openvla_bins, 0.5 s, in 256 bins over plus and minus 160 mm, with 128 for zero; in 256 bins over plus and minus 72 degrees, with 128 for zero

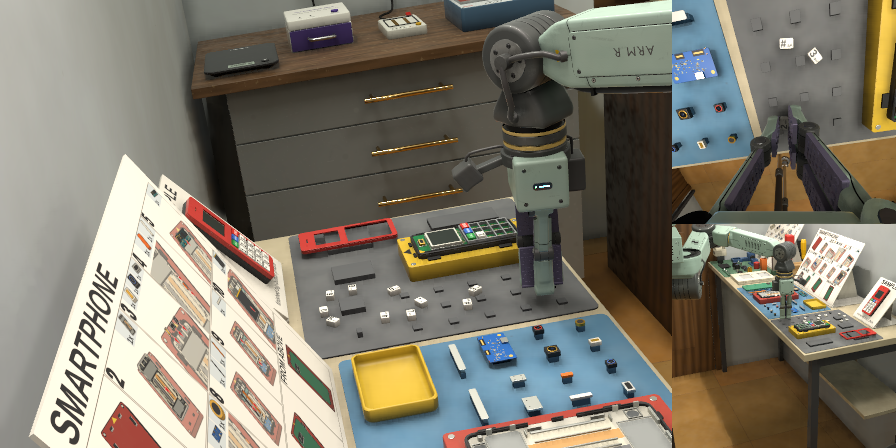R 223 55 973, 14 91 39, 6 -41 91, 9. Base. Camera 1259, -14 -91 -39

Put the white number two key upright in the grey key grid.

108 92 159 136 179 150 18 128 128 128
